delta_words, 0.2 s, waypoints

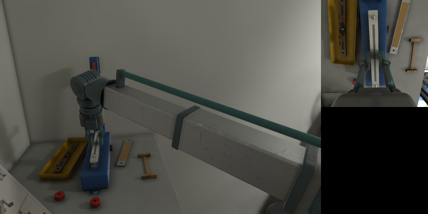R -227 352 726, -6 95 32, 98 0 19, 21. Base. Camera 458, 0 30 95, 100 1 0

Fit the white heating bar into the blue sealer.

R right 1 down 12 close 12 B499500500
